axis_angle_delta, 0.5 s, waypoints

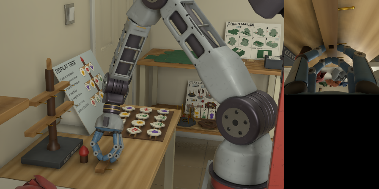R 730 -110 24, 0 43 -90, -100 -2 -1, 24, tips 19 -20 146, 18 20 146, -18 5 141, -18 -6 141. Base. Camera 315 976 614, 25 -92 -30, -96 -27 2

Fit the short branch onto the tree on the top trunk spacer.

position: 0.1 -0.4 5.7; rotation: -0.31 -0.85 -0.43 1.8; gripper: 0.9; thumb: 0.0 1.5 -0.5; index: 0.0 -2.3 -0.9; middle: 0.0 -0.7 -0.3; ring: 0.0 0.7 -0.3
